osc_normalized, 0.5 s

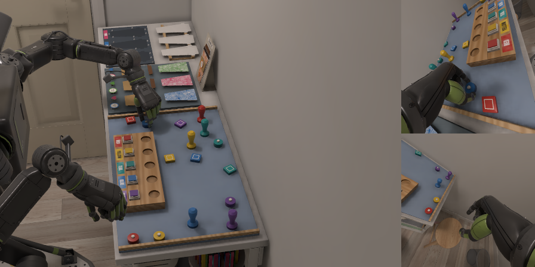R 325 -379 1030, 1 0 -100, 99 -13 1, 27, tips 15 18 125, 15 76 126, 7 44 74, -10 40 66, -22 39 60. L 468 248 830, 0 -1 -100, -50 87 -1, 15, tips 15 -26 125, 14 -68 126, 7 -43 74, -10 -40 66, -21 -39 59. Base. Camera 368 -1354 2046, 14 77 -62, 98 -17 1

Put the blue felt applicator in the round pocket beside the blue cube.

[0.000, 0.000, 0.000, 0.000, 0.000, 0.000, 0.45, 0.000, 0.000, 0.000, 0.000, 0.000, 0.000, 0.000, 0.000, 0.000, 0.000, 0.000, 0.000, 0.000, 0.000, 0.000, -0.004, -0.035, 0.153, 0.000, 0.002, 0.014, 0.99, 0.005, -0.046, -0.011, 0.008, 0.047, -0.010, 0.001, 0.000, -0.036, 0.000, 0.000, -0.031, 0.004, -0.001, -0.019, 0.000, 0.000, 0.000]
